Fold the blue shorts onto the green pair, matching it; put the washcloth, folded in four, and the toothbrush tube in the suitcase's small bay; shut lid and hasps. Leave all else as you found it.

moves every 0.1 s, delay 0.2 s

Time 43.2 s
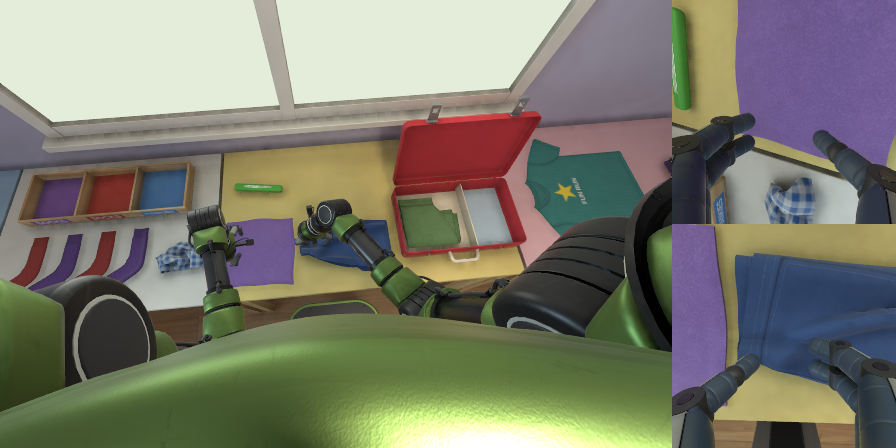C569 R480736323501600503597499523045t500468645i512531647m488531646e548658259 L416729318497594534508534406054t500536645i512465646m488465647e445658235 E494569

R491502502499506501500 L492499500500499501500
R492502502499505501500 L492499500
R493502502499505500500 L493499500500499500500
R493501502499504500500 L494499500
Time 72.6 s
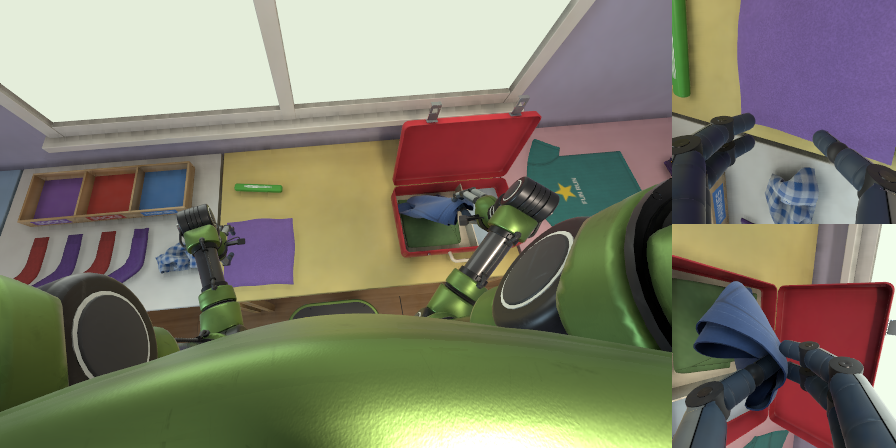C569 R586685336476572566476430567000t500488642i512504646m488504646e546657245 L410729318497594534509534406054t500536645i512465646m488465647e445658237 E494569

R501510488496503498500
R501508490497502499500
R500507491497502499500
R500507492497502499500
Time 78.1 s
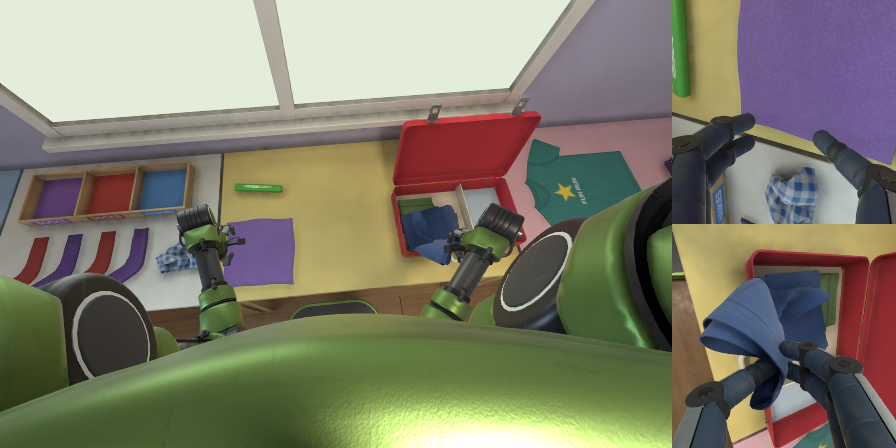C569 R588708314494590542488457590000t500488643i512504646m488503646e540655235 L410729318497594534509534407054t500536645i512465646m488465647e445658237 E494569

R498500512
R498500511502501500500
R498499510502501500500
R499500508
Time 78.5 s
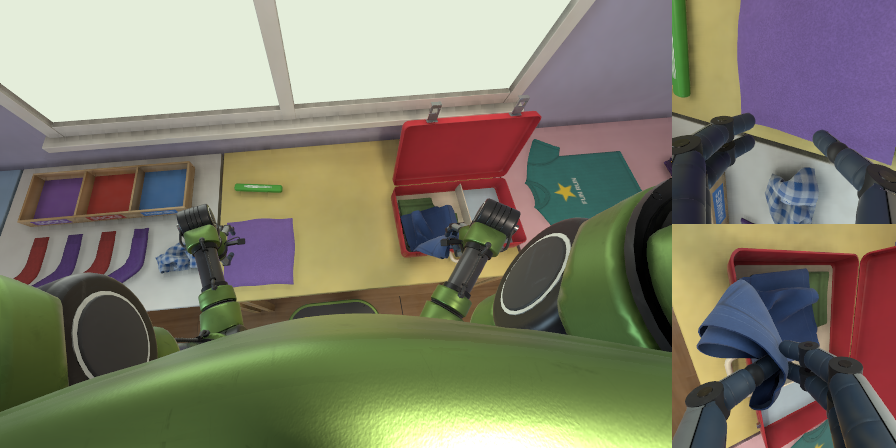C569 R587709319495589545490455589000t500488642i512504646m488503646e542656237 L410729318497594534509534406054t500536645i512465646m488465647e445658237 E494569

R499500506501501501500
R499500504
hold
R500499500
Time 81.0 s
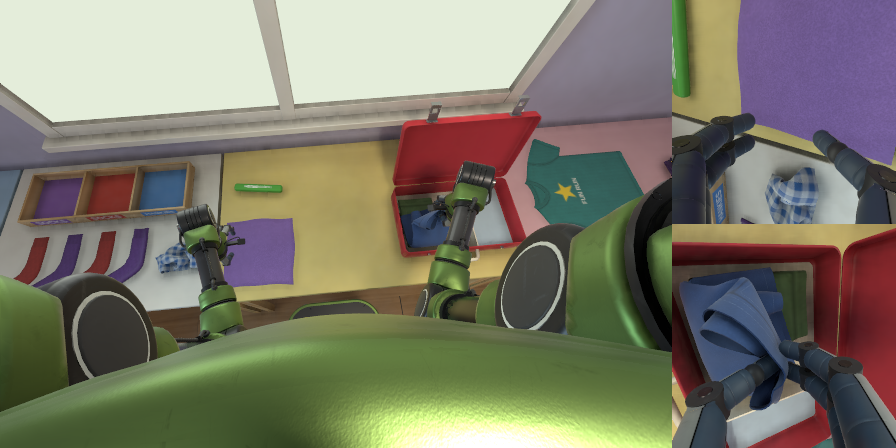C569 R584717345496593537491463593000t500488642i512504646m488503646e555658259 L410729318497594534509534406054t500536645i512465646m488465647e445658237 E494569

R497516518493500500500
R498516517493500499500
R498515515493500499500
R498515513493500499500
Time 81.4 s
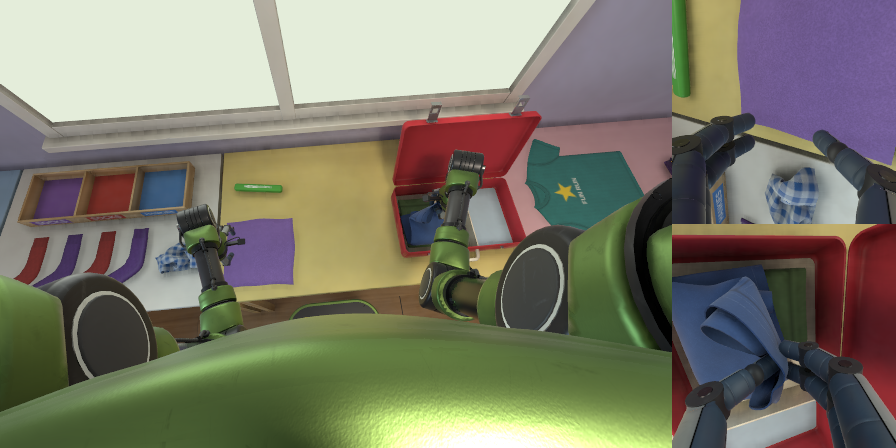C569 R583722352497596529490471595000t500488643i512504646m488503646e558656270 L410729318497594534509534406054t500536645i512465646m488465647e445658237 E494569

R498514512494500500500
R499513510495500500500t500517492
R499512509495500500500
R499511507495500499500
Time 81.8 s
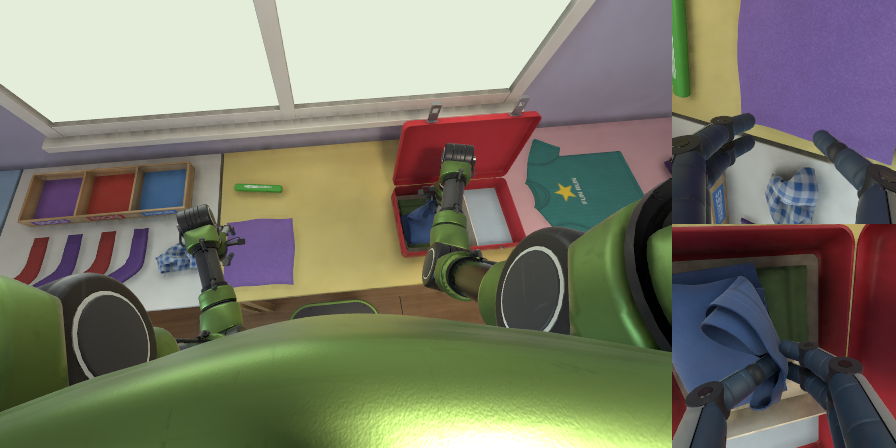C569 R583728357498598520490480597000t500488643i512504646m488503646e560653280 L410729318497594534509534406054t500536645i512465646m488465647e445658237 E494569

R499510506496500499500
R499509505497500499500
R499507504497500500500
R499506502
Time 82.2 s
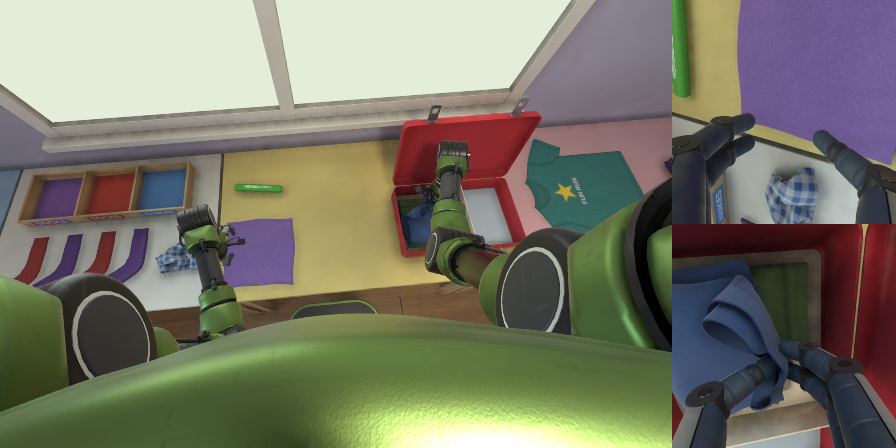C569 R583732360499599514490486598000t500488642i512504646m488503646e561650288 L410729318497594534509534406054t500536645i512465646m488465647e445658237 E494569

R499505502498500500500
hold
R500501501
hold
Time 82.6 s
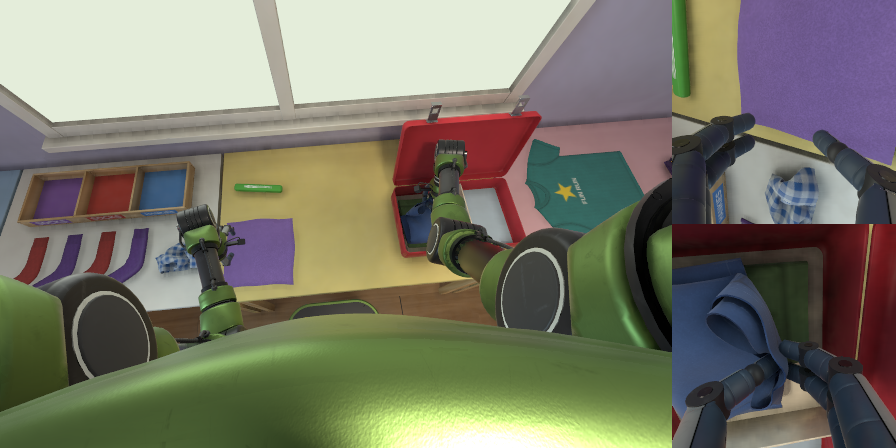C569 R582735361499599511490489599000t500488642i512504646m488503646e562648293 L410729317497594534509534406054t500536645i512465646m488465647e445658237 E494569

hold
hold
R500500499500501500500
R500502499500502500500
R499503500500504500500
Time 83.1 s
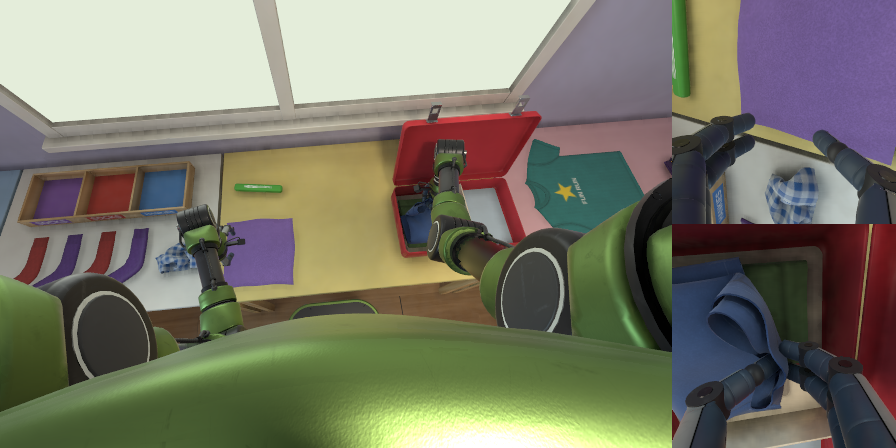C569 R582736361499599511490489599000t500488642i512504646m488503646e562648294 L410729317497594534509534406054t500536645i512465646m488465647e445658237 E494569

R499504500500505500500
R499506500500506500500
R500507500500506500500
R500506501500506500500
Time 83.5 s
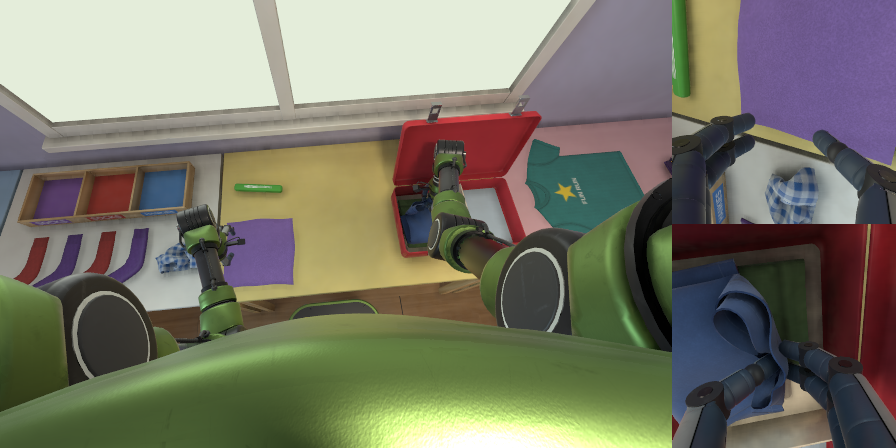C569 R582737362499599510494490599000t500489642i512504646m488503646e563647295 L410729317497594534509534406054t500536645i512465646m488465647e445658237 E494569

R499505501500505500500
R499504500500504500500
R499503499500503500500
hold
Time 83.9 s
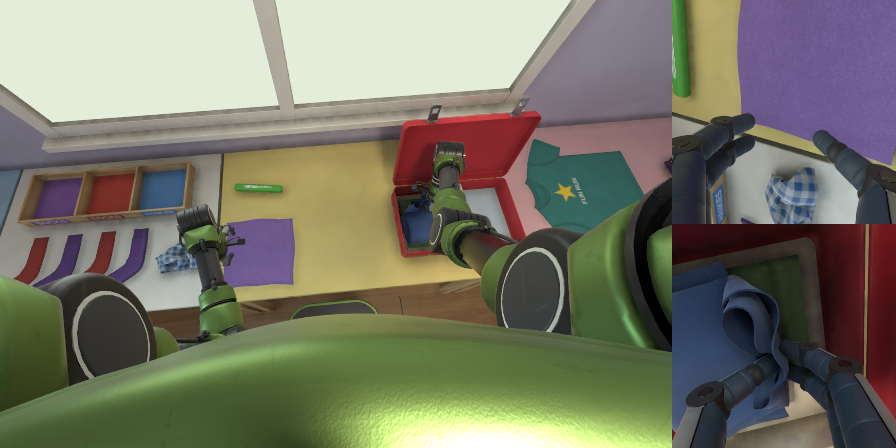C569 R582739362500599510502490599000t500489642i512504646m488503646e563646298 L410729317497594534509534407054t500536645i512465646m488465647e445658237 E494569

R500500499
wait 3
Rt500511495i500491494m500491494
R500499499501501500500t500497500i500507499m500508499
Rt500485503i500519501m500518501
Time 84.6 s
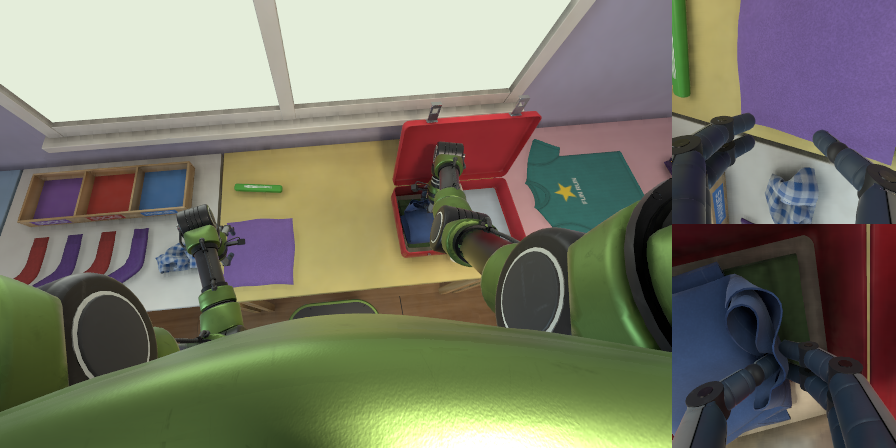C569 R582740362500599510504490599000t500489642i512504646m488503646e564645298 L410729317497594534509534406054t500536645i512465646m488465647e445658237 E494569

Rt500481504i500521501m500520501
Rt500481503i500520501m500520501
Ri500511500m500511500
R499498499501499500500t500497500i500504500
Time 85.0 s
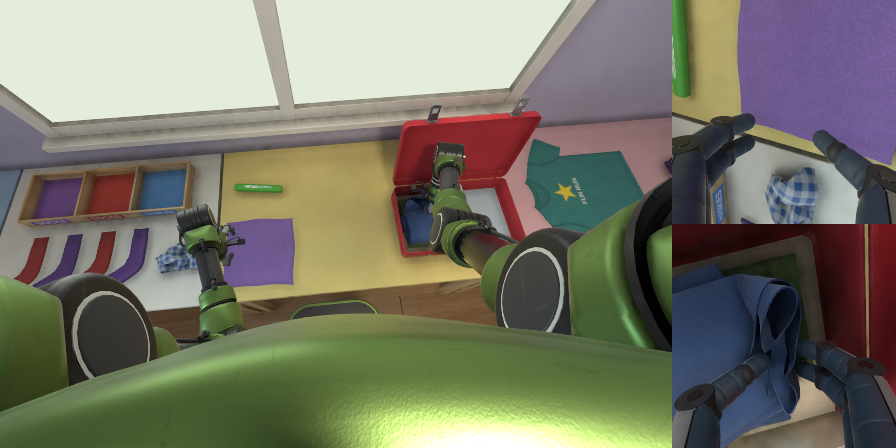C569 R582740362500599511505489599029t500475645i512522647m488520647e564645298 L410729317497594534509534406054t500536645i512465646m488465647e445658237 E494569

hold
R499498499501500500500m500499500
R500497498502500500500t500504499i500497500m500496500
R500494498504499500500t500507498i500495499m500494499
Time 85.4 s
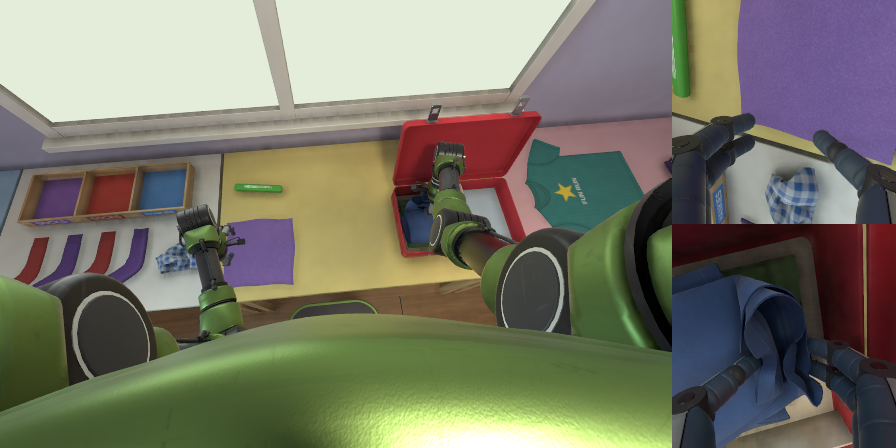C569 R582740362500599512504488599042t500469646i512529647m488528646e563646297 L410729317497594534509534406054t500536645i512465646m488465647e445658236 E494569

R500491497505499499500i500495499
R499487497505499499500t500503500
R498484496505499500500m500499500
R498483495505498500500t500499501
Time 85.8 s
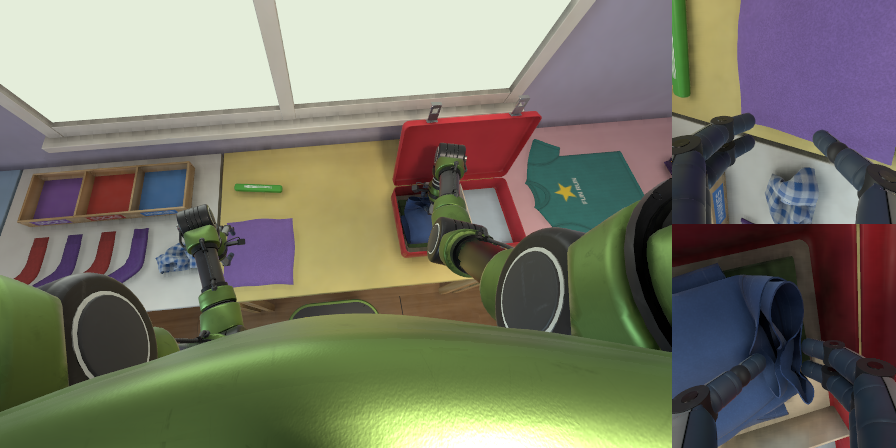C569 R582738362501599516503484599031t500475644i512524646m488523646e563648293 L410729317497594534509534406054t500536645i512465646m488465647e445658236 E494569

R498483495505498500500i500500501
R498484495505498500500t500496501i500505501m500506501
R498485495505499500500
R498486494506499500500
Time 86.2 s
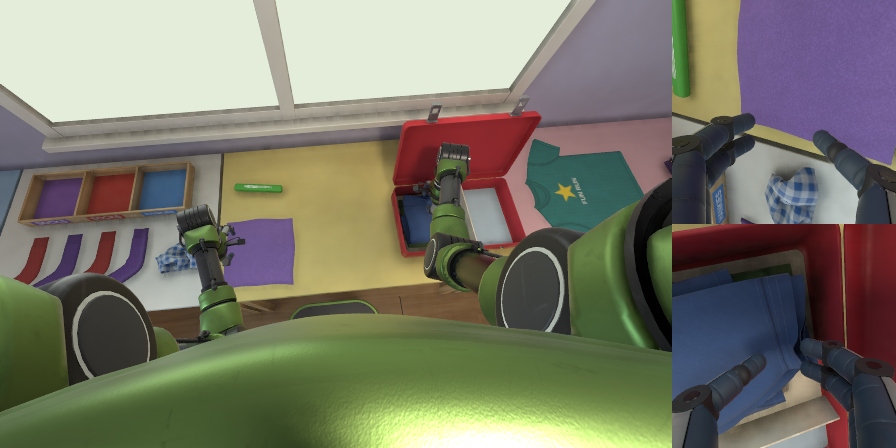C569 R581732361500598522501478598031t500474645i512524646m488523646e561652285 L410729318497594534509534406054t500536645i512465646m488465647e445658237 E494569

R498487493506499500500m500502500
R497487492506498500500
R496487491506498500500
R496487491507498500500
